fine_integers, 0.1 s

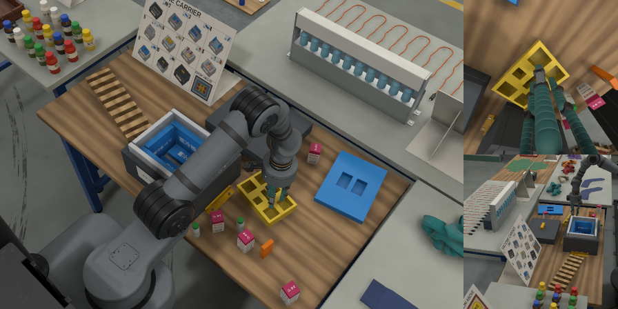R 595 -40 59, 0 0 -100, -23 -97 0, 34. Base. Camera -87 -429 1345, 45 38 -81, 66 -75 2
59479,-4002,5882,31210,-3585,21,3399,0,0,0

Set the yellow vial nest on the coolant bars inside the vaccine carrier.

59502,-4038,5117,31211,-3579,21,3399,4,24,2
